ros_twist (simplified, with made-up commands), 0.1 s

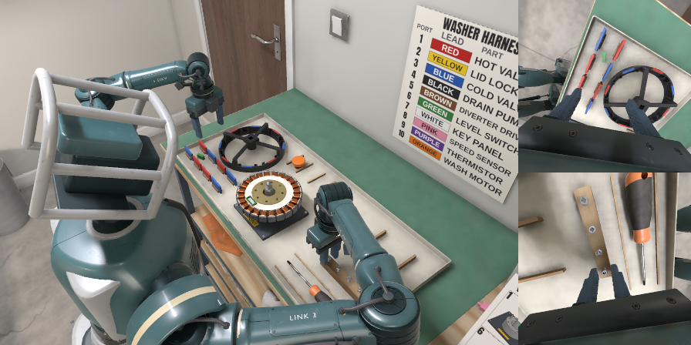R 436 -128 50, -1 0 -100, -100 1 1, 23. L 404 409 154, -1 -1 -100, 97 25 -1, 80. Base. Camera 19 -561 878, 36 65 -67, 83 -55 -7

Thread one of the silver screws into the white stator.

right_twist: {linear: {x: 0.000, y: 0.000, z: -0.004}, angular: {x: 0.00, y: 0.00, z: 0.00}}
right_gripper: {position: 0.000}
left_twist: {linear: {x: 0.000, y: 0.000, z: 0.000}, angular: {x: 0.00, y: 0.00, z: 0.00}}
left_gripper: {position: 0.080}
cmd_vel: {linear: {x: 0.000, y: 0.000}, angular: {z: 0.00}}
